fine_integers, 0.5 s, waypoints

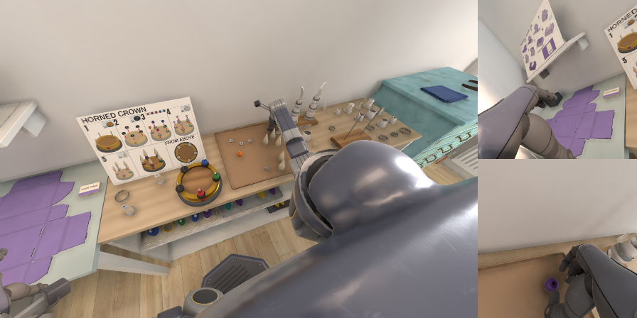R 555 -621 32, 11 5 -99, 44 -90 0, 21, tips 16 22 106, 17 72 107, 7 43 74, -10 40 66, -21 39 60. L 400 329 202, 54 17 -83, -79 -24 -56, 96, tips 15 12 123, 21 -106 124, 4 -106 125, -13 -107 122, -28 -104 102. Base. Head -37 52. Camera 93 -47 634, 50 -37 -79, -60 -80 0
55506,-62104,3178,-30299,-7092,-1782,2069,1622,2192,10617,1663,7199,10745,656,4322,7399,-1023,4010,6614,-2108,3886,5955,40004,32881,20193,-21034,15559,-4782,9600,1505,1199,12308,2110,-10568,12423,401,-10621,12529,-1254,-10690,12154,-2815,-10437,10222,0,0,0,-6417,9007

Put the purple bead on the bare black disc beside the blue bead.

55446,-62122,534,-30296,-7095,-1782,1322,1722,2692,10617,1763,6699,10745,657,4320,7407,-1028,4009,6595,-2115,3930,5924,40009,32862,20195,-21039,15561,-4782,9600,1505,1200,12308,2110,-10567,12423,401,-10621,12530,-1254,-10690,12154,-2815,-10437,10222,-30,-8,-1,-6412,9006
